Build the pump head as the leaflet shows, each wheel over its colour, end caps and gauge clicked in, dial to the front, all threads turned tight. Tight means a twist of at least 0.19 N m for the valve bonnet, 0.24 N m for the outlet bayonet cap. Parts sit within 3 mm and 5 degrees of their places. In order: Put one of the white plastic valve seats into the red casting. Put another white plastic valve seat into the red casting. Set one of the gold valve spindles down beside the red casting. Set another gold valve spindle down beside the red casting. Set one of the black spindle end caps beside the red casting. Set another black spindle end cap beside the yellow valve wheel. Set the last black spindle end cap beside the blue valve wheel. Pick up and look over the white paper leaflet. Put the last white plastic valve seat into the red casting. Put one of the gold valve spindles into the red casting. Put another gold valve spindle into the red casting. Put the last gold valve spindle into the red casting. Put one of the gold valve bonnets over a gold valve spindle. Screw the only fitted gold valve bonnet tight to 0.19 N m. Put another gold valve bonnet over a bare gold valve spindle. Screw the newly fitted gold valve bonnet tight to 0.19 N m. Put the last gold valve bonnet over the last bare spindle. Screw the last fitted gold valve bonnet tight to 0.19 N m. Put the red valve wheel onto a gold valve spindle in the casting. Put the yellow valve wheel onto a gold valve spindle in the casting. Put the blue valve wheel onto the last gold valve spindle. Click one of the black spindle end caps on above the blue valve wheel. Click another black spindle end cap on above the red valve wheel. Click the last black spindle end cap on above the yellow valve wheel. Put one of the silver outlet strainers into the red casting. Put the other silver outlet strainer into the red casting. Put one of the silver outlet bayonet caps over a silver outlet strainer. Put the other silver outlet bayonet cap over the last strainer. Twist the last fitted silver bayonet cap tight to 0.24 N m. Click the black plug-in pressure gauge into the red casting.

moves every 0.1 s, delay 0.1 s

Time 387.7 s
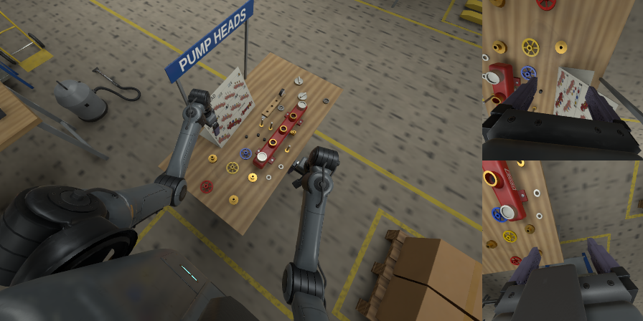C569 R563678298500600500580500439094e541641212 L460690367500600500420500560094e440645279 E537569

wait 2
L500499502501501501500
L499497505503503501500
L498494509506505502500
L498492511508507503500
L498490514509509504500
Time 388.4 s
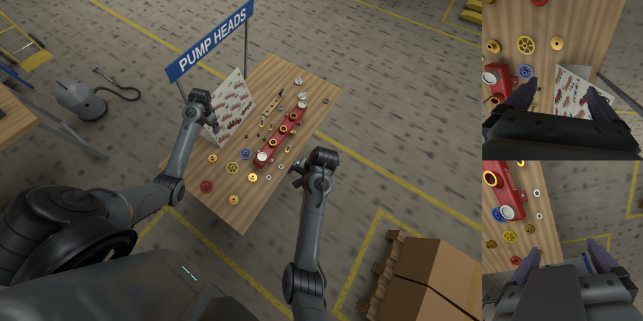C569 R563678298500600500580500439094e541641212 L459688371497600508425492566094e437645279 E537569

L499488516511511505500
L501486517513513507500
L503484516514515508500
L505482516515518509500
L508482514516521510500e474497502
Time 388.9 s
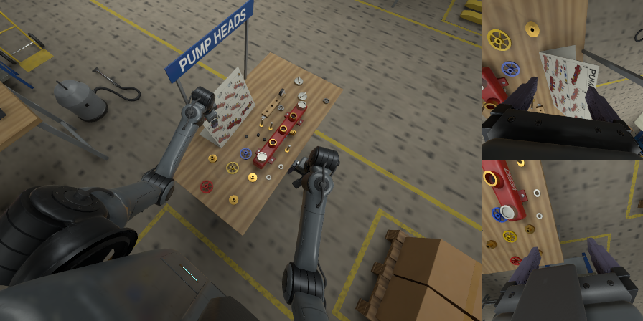C569 R563678298500600500580500439094e541641212 L460680380489593534448465578094e425644281 E537569

L511481512517523511500e474495502
L514480509519525514500e468492504
L514480507520525515500e463488508
L514483504518525514500e461485509
L513485501516524513500
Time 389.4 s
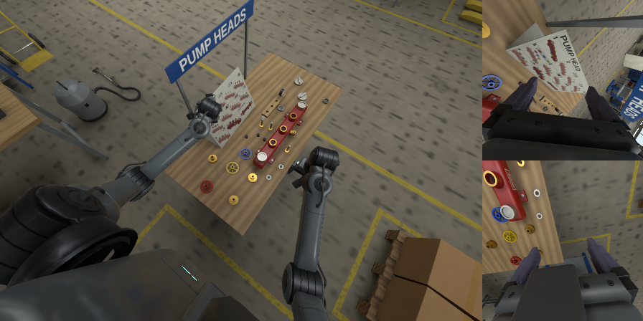C569 R563678298500600500580500439094e541641212 L468669384492573568498432573094e408638285 E537569

L512488498515523511500
L510493495513522510500e463473513
L508499491511522509500e463468516
L504504488508522509500e465465516
L501510482505522509500e468463515
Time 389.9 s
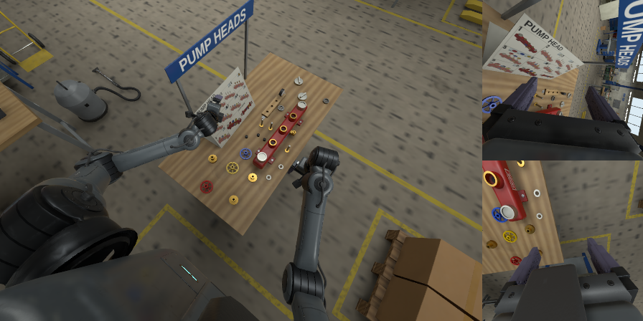C569 R563678298500600500580500439094e541641212 L472667380512555582539421547094e387622293 E537569

L496515477502521509500e470459514
L489520472499521509500e473457512
L482523468497521509500e475454511
L474526465494519510500e478452511
L466527462492517510500e482451510
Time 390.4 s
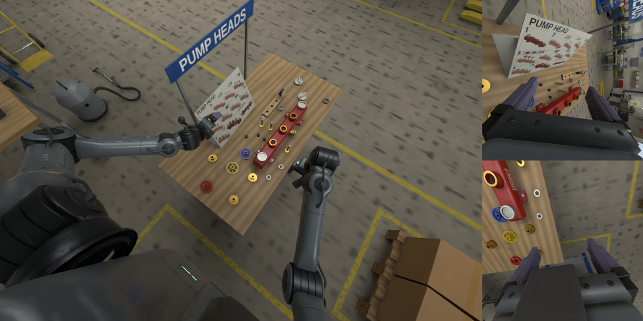C569 R563678298500600500580500439094e541641212 L465678364533561572567431528094e373598300 E537569

L459526459490516510500e485450508
L451523458488514511500
L446519458486511511500
L442515458485509511500
L439509458485507510500
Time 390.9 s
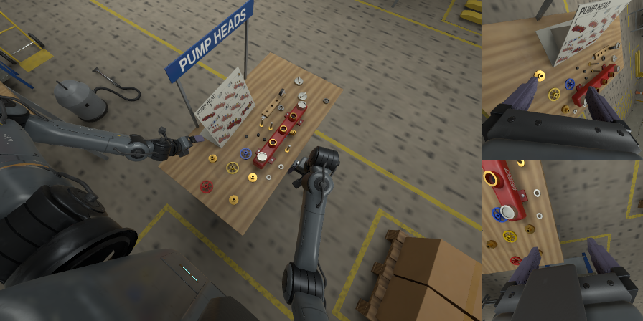C569 R563678298500600500580500439094e541641212 L437690341533582546585453523094e367571303 E537569

L438504459485504510500e501455501
L439499461486502510500e501459498
L441493464487501510500e504461498
L444490465487500510500e506463498
L448488467487498509500e507466498
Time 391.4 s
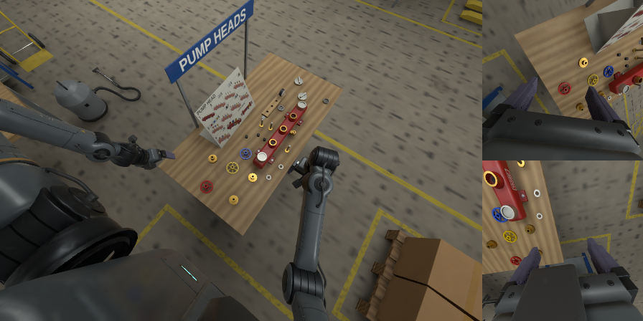C569 R563678298500600500580500439094e541641212 L404688320518596522593476529094e369548303 E537569

L453485470489498508500e508470498
L459483474491497507500e508473497
L465484476492497506500e508477497
L470485480493497505500e507481497
L475486484494497505500
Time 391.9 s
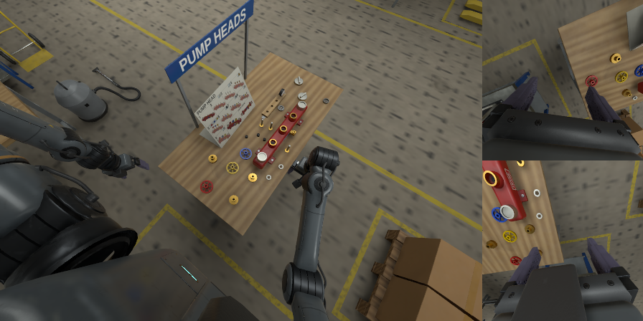C569 R563678298500600500580500439094e541641212 L382679306505600506593493536094e374534301 E537569

L481489487495497504500
L487492490496498503500
L492495493
L496497497
hold
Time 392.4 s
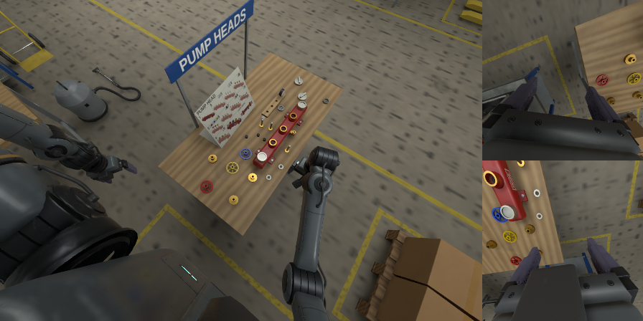C569 R563678298500600500580500439094e541641212 L375675301500600500592500539094e376530301 E537569

hold
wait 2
R501501492502500499500 L507494495
R503501483503500497500 L514487488
R505503472505500496500 L523486479
R507504464507500495500 L529488474
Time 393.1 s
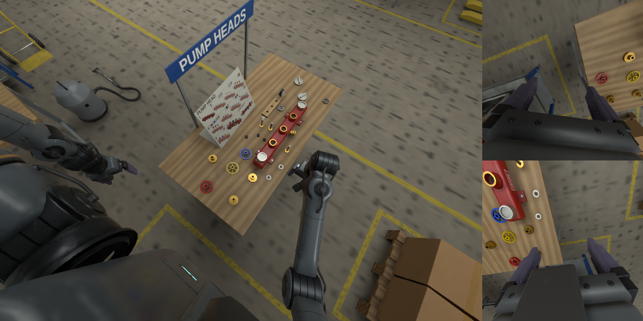C569 R564678293503600503580500439094e541645203 L379672297500600500592500539094e378525300 E537569

R507504457508500494500 L527495475
R507504455509500493500 L521502481
R507504455509500493500 L511503490
R508504454509500493500 L503501496
R508503455509500493500 L500500500
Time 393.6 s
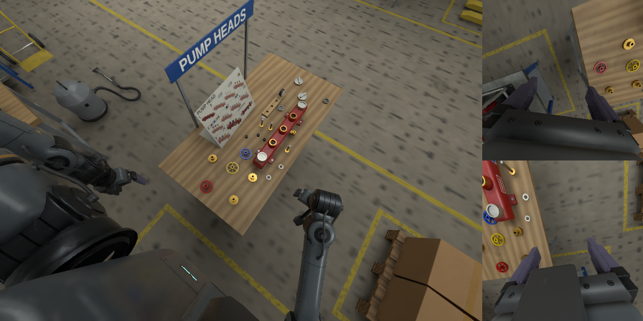C569 R568680269515597520580500439094e540650169 L390670288500600500592500539094e377526300 E537569

R508503455509500493500
R508503456509500494500
R507503459508500494500
R506503467506500495500 L500500500
R506501476505500496500
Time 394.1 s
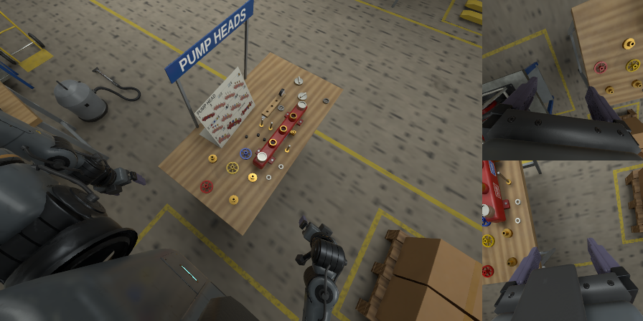C569 R572682246526590535580500440094e533642138 L390670288500600500592500539094e377526300 E537569

R502501487
hold
hold
hold
hold
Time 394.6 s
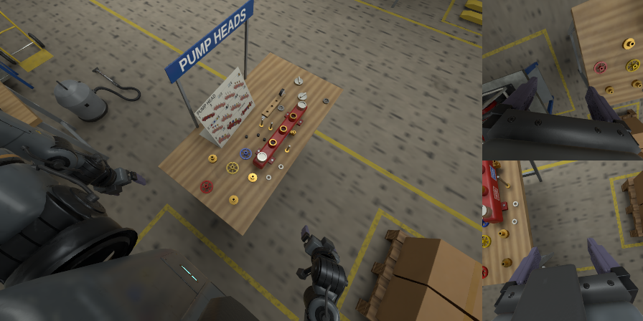C569 R573682241529588538580500440094e530640134 L390670288500600500592500539094e377526300 E537569

B504497496
B510491490
B517484484
B524478477
B530473471
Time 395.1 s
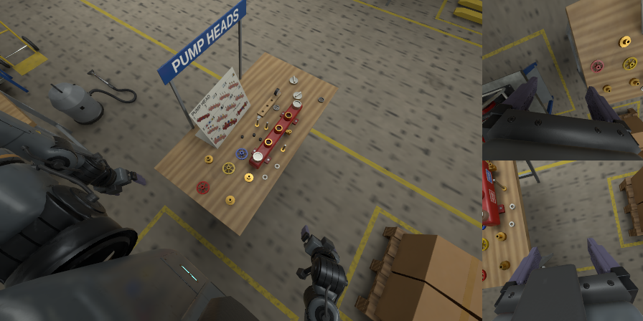C569 R573681239529588538579500439094e532639132 L391669288500600500592500538094e381525302 E537569

B536468465
B540463461
B543459457
B546456454
B548454452
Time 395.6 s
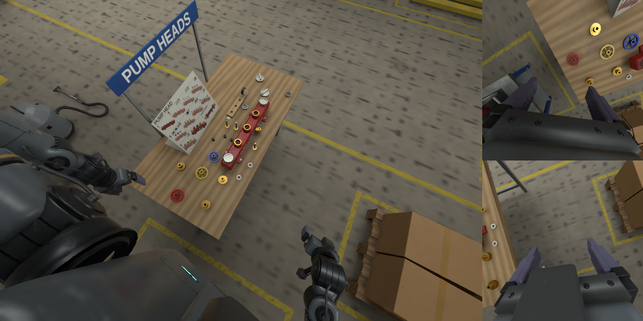C569 R583683239530588537578500437094e539641133 L401671292500600500593500536094e394528307 E537569

B549453452
B549453451
B548455452
B546457454
B543459458
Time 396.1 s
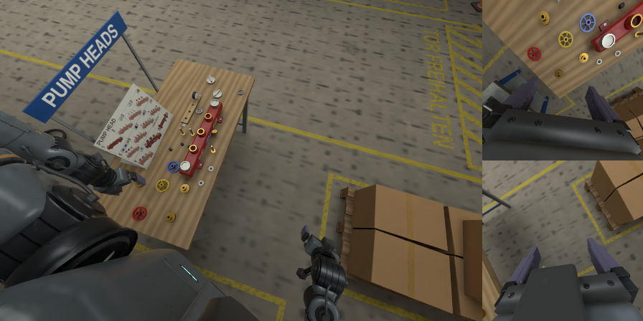C569 R587682238530588537577500437094e543640132 L406670291500600500593500536094e398526306 E537569

B540463461
B535468465
B530473470
B524478477
B517484483
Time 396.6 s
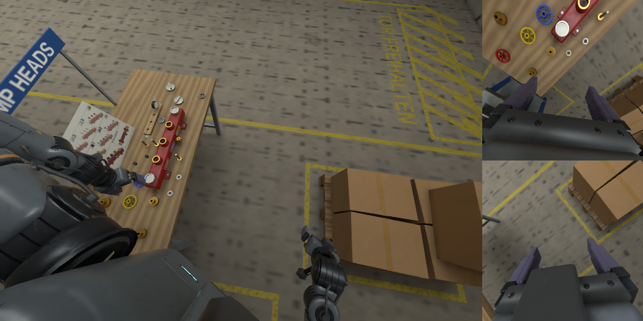C569 R577684240529588538579500439094e534642133 L395672288500600500592500538094e384528301 E537569

B510491490
B504497496
hold
hold
hold
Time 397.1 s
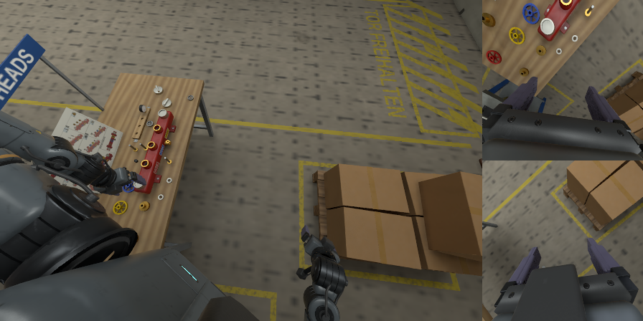C569 R574683241528588538580500440094e532641133 L391670287500600500592500540094e378527299 E537569

hold
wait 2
R500502500 L500502500
R500507500e500506500 L500506500e500506500
R500511500e500512500 L500511500e501511500
R500514500e500517500 L500515500e501515500
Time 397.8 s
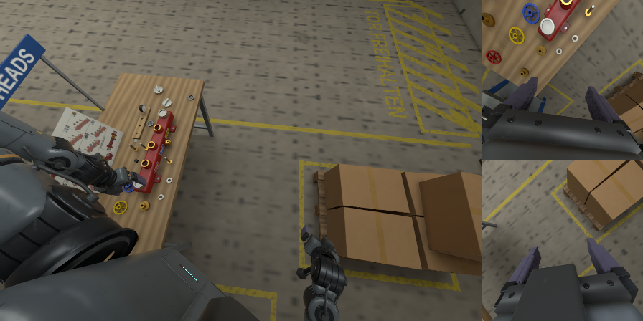C569 R574685241528588538580500440094e532643133 L391672287500600500592500539094e378529299 E537569

R500517500e500519500 L500518500e500518500
R500522500e500520500 L500521500e499522500
R500525500e500520499 L500525500e497525501
R500524500e500520499 L500524500e498525501
R500522499e500520500 L500522500e499522501
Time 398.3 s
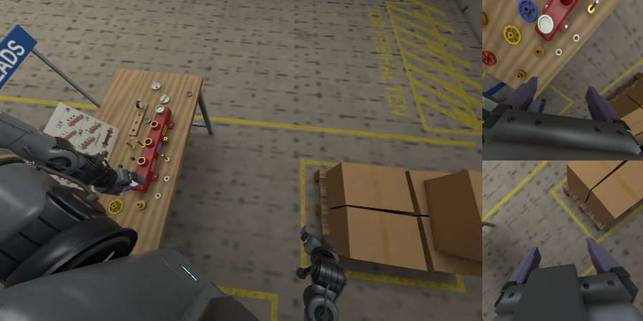C568 R574687244528588538580500440094e533645136 L391675289500600500592500540094e377533302 E537569

R500521500e500520500 L499520500e500520500
R500520500e500520500 L500520500e500520500
R500518500e500520500 L500519500e501518500
R500519500e500520500 L500519500e501519500
R500520500e500520500 L500519500e500519499
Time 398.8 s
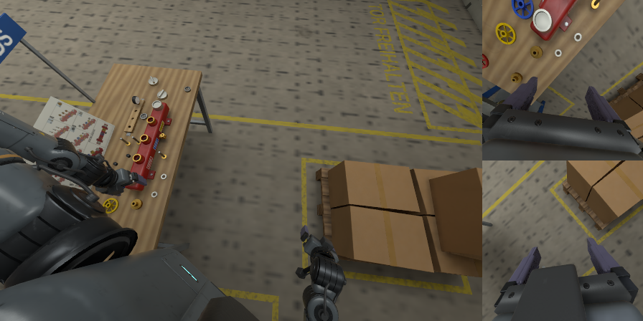C569 R574686234528588538580500440094e532644127 L392674280500600500592500539094e377532293 E537569

R500520500e500520500 L500520500e500520500
R500520500e500520500 L500520500e500520500
R500519500e500520500 L500519500e500519500
R500520500e500520500 L500520500e500520500
R500520500e500520500 L500520500e500520500
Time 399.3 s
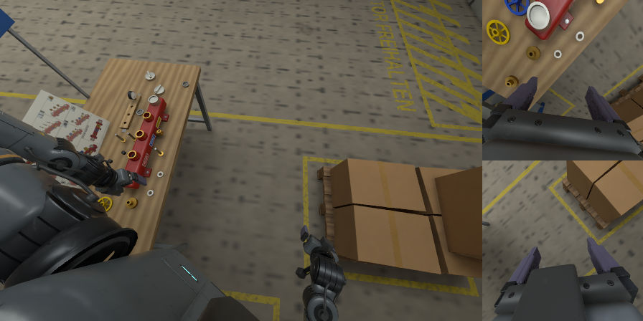C568 R574685241528588538580500440094e532643134 L391673287500600500592500540094e376531299 E537569

R500519500e500520500 L500519500e500519500
R500520500e500520500 L500520500e500520500
R500520500e500521500 L500520500e500520500
R500520500e500521500 L500520500e500520500
R500520500e500520500 L500520501e500520500
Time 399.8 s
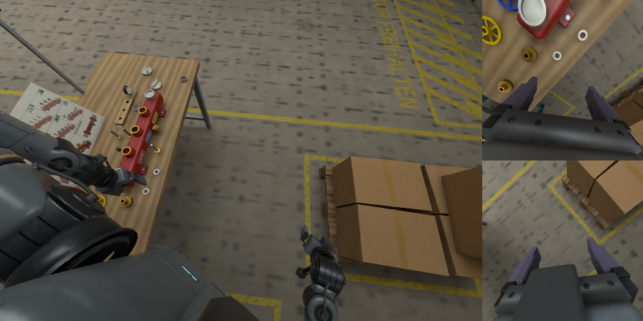C570 R578685240528588538580500440094e537642133 L395673285500600500592500540094e380530298 E537569

R500521500e500520500 L500521501e500521500
R500520500e500520500 L500520500e500520500
R500519500e500520500 L500519499e501519500
R500519500e500520500 L500519500e501519500
R500521500e500520500 L500521500e500521500
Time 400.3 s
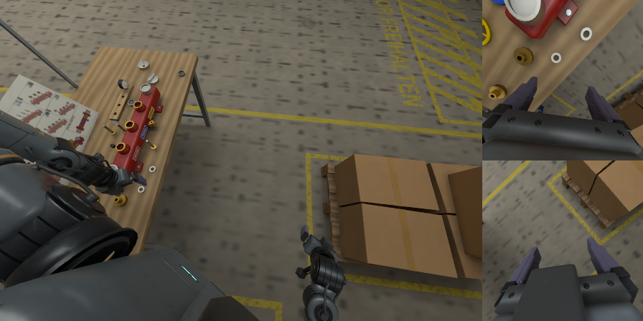C569 R579688246528588538580500440094e537645138 L396676291500600500592500540094e382533304 E537569

R500521500e500520500 L500521500e499521500
R500520500e500520500 L500520500e500520500
R500519500e500520500 L500519500e501518500
R500517500e499520500 L500516500e502516499
R500513500e499520501 L500513500e503512498
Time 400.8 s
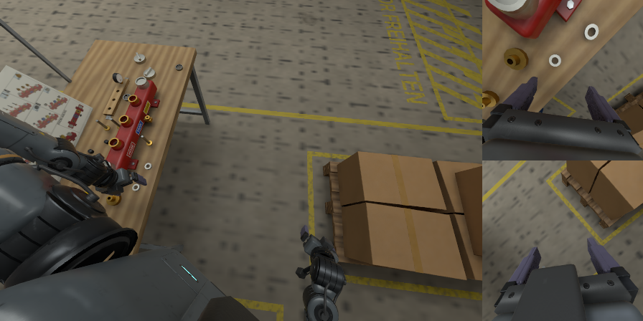C569 R573687243528588538580500440094e532644136 L390675288500600500592500540094e376532301 E537569

R500508500e499513500 L500509500e502508499
R500504500e500506500 Le500504500
L500501500
hold
L500501500
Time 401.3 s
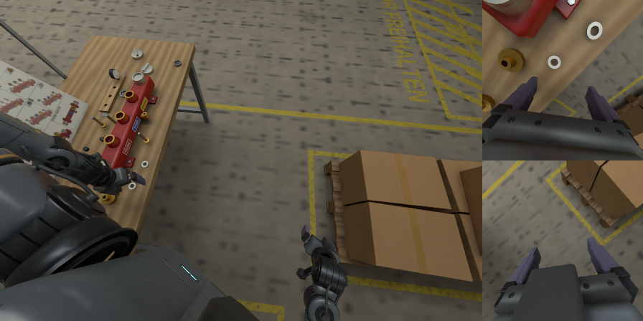C568 R576682243528588538580500441094e535640135 L393670288500600500591500540094e380526300 E537569

hold
L500501500500500500460
L497501502500500500460
L491502504500500500460
L485508507
L481517509
L484522508500500500462
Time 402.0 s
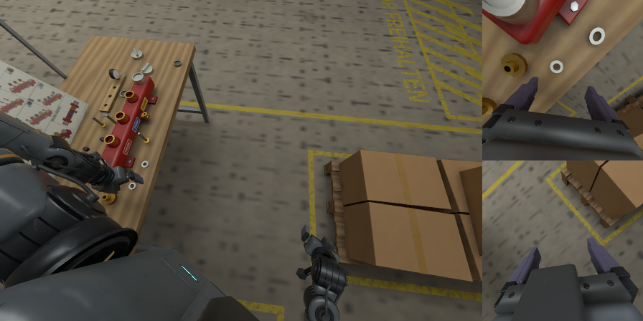C568 R576682243528588538580500441094e535640135 L389673290500600500592500540077e378529300 E537569

L489521506
L494514503
hold
hold
hold
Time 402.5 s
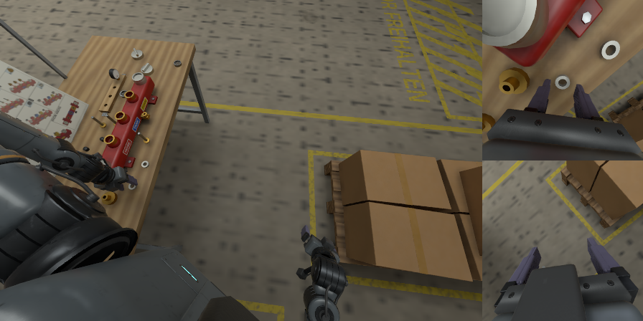C568 R576682243528588538580500441094e535640135 L384680292500600500592500540046e376535301 E537569

hold
L500508501
L500515501
L500515500
L499512500
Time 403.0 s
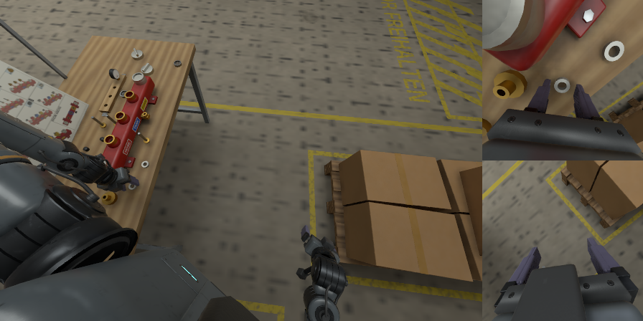C568 R577682243528588538580500441094e535640135 L384685292500600500592500540046e374540302 E537569

L500508500
hold
hold
hold
L500500500500500500473
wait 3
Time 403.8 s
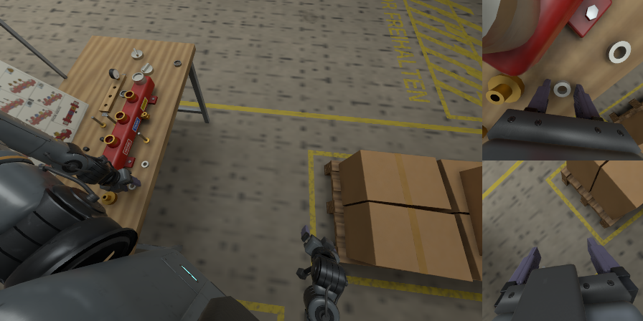C568 R577682243528588538580500441094e535640135 L384687292500600500592500540045e373542302 E537569

hold
hold
L500494500
L500483500
L498471503
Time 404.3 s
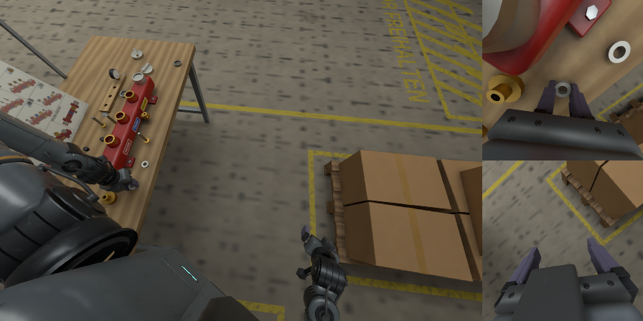C568 R577682243528588538580500441094e535640135 L384685292500600500592500540028e375539302 E537569

L497461507
L494456514
L490455523
L486458531
L484464537
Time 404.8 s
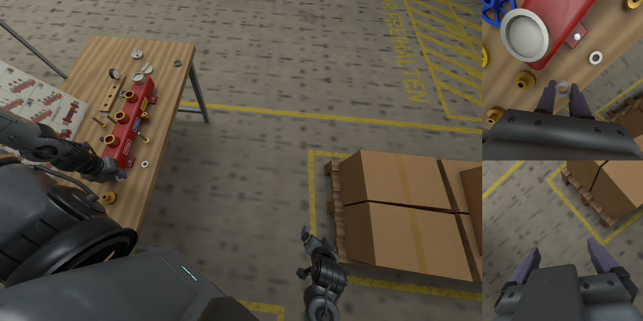C568 R577682243528588538580500441094e535640135 L381663300500600500592500540028e386515296 E537569

L482470542
L480476544
L479485547
L478496548
L482508540
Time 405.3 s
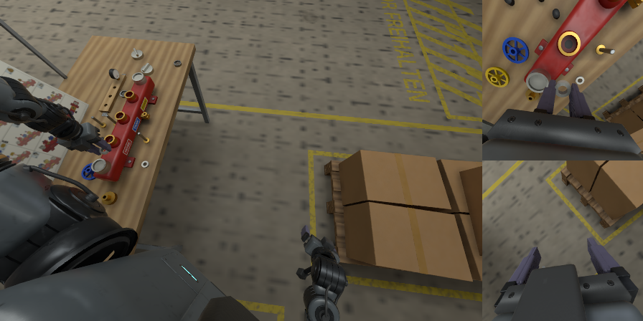C568 R576682243528588538580500441094e535640135 L370650324500600500592500540028e389512296 E537569

L489519525500500501500
L495520512
L499511504
hold
hold
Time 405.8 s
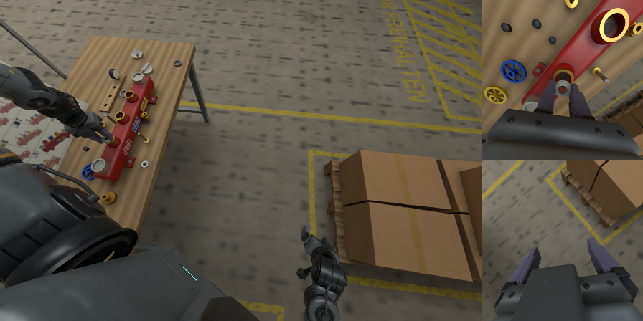C568 R577682243528588538580500441094e535640135 L365656334500600500592500540028e386520300 E537569

hold
L498502502499500503500e506501507
L497504504497500506500
L497504505497500508500
L497504504497500507500
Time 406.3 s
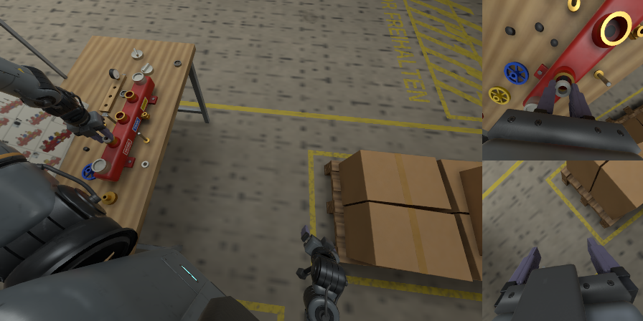C568 R577682243528588538580500441094e536640135 L364658335492600497591509540028e389521304 E537569

L498504502498500504500
L499504501
L501503501
L503502502501500499500
L503502501503500494500
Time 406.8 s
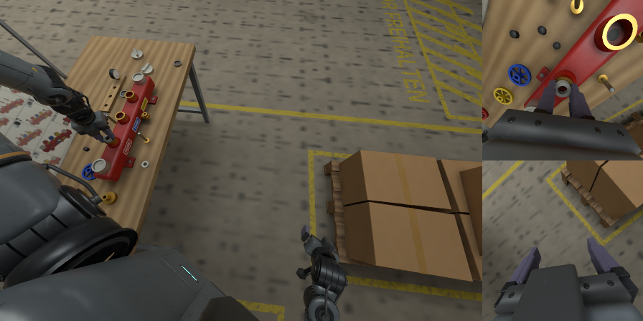C568 R577682243528588538580500441094e536640135 L364659336489599495591512540028e389523306 E537569

L501502500505500489500
L500502500504500491500
hold
hold
hold
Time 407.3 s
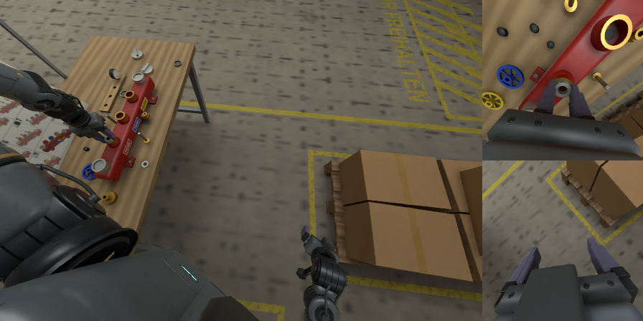C568 R576682243528588538580500441094e535640135 L364660336500600500591500540028e385524303 E537569

L501500500500500500517
hold
hold
hold
hold
hold
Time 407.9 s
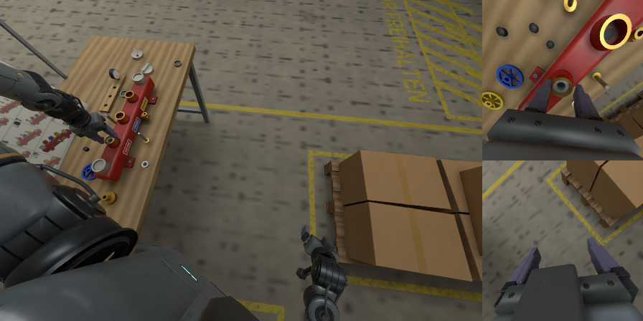C568 R576682243528588538580500441094e535640135 L365660336500600500591500540045e385524303 E537569

L500498500
L501491499
L504484497
L515487489
L528496481
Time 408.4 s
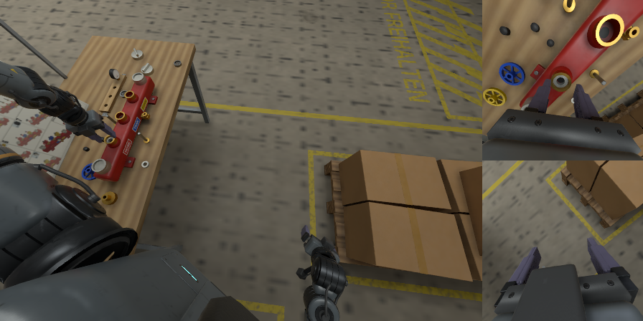C568 R576682243528588538580500441094e535640135 L368655334500600500591500540045e387518300 E537569

L535508477
L536517476
L533524478
L530529479
L526533482e492527514
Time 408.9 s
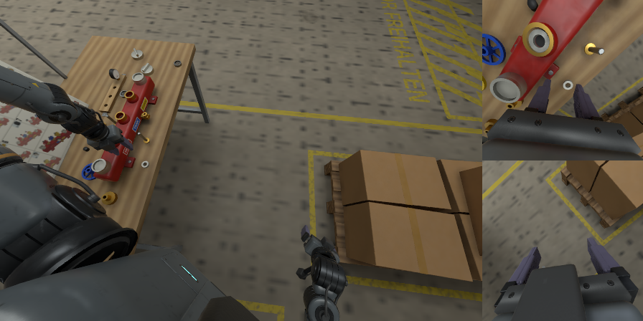C568 R576682243528588538580500441094e536640135 L386665322500600500591500540045e386522302 E537569

L522535485
L514531491
L506525496
L501514499
hold
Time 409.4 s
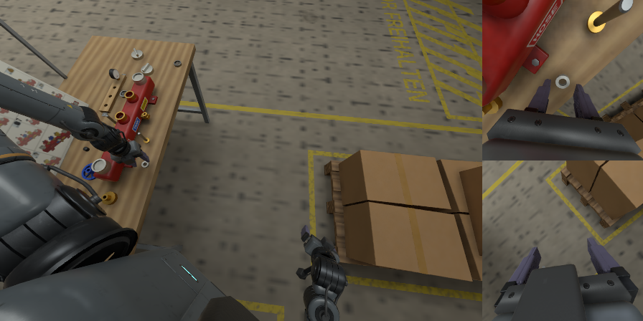C568 R576682243528588538580500441094e535640135 L393680318500600500591500541045e381536307 E537569

hold
hold
hold
L500508500
L500515500
L500516500
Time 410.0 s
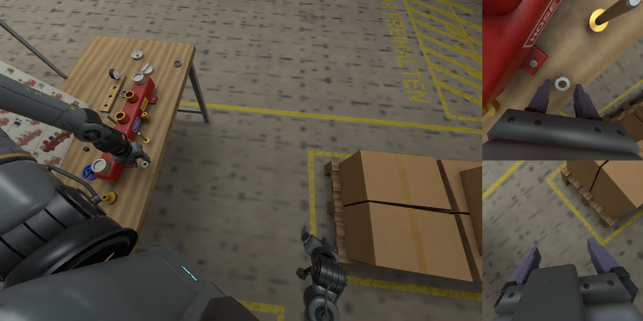C568 R576682243528588538580500441094e535640135 L393683318500600500591500540045e380540307 E537569

L500513499
L500508500
hold
hold
hold
hold
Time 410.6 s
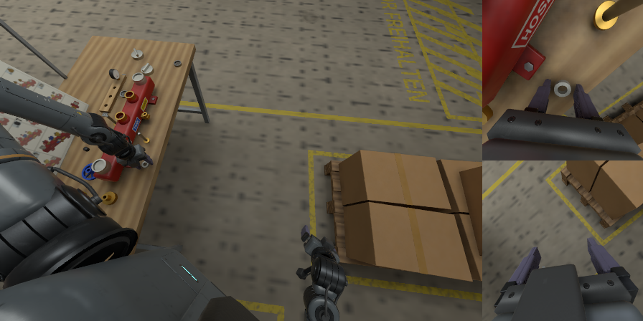C568 R577682243528588538580500441094e535640135 L393687318500600500591500540045e378543307 E537569

L500500500500500500474
hold
hold
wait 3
L500498500
L500489500
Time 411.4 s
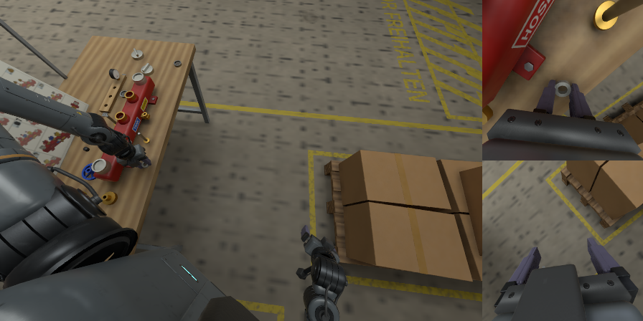C568 R577682243528588538580500441094e535640135 L393687318500600500591500540029e378543307 E537569

L500479501
L496469508
L491463516
L486463526
L483466534
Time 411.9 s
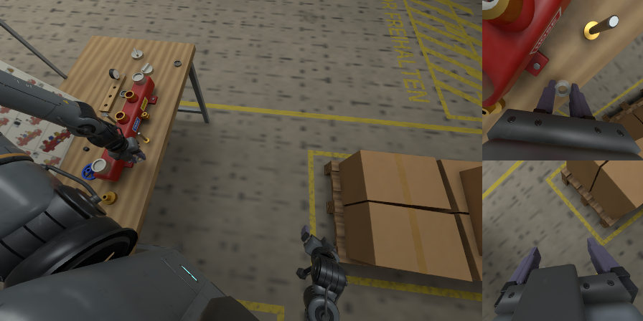C568 R576682243528588538580500441094e535640135 L390672323500600500591500540029e384527305 E537569

L480471539e512483497
L479474542
L478478543
L477481544
L477486545
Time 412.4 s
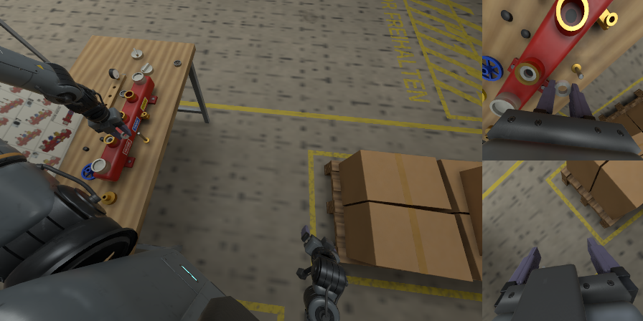C568 R576682243528588538580500441094e535640135 L379657345500600500591500540029e388522305 E537569

L478491544
L482501535
L487508525
L493508512
hold
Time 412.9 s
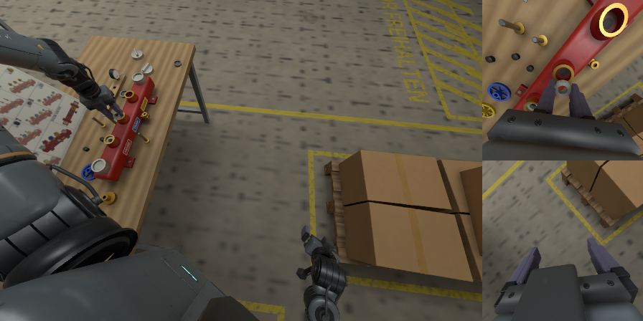C568 R577682243528588538580500441094e535640135 L369656364500600500591500541029e387531310 E537569

hold
hold
L498502502498500504500
L497504504497500507500
L497504505497500508500
